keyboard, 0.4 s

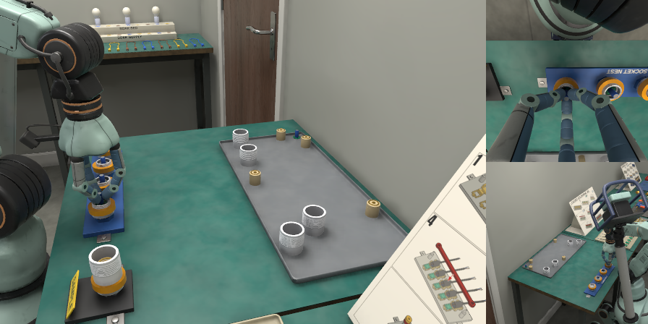R -258 380 611, -1 100 1, 25 0 97, 4, tips 0 -11 146, 8 5 146, -9 5 146. Base. Camera 444, 0 46 89, 100 0 0

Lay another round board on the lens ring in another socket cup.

> f5 x4
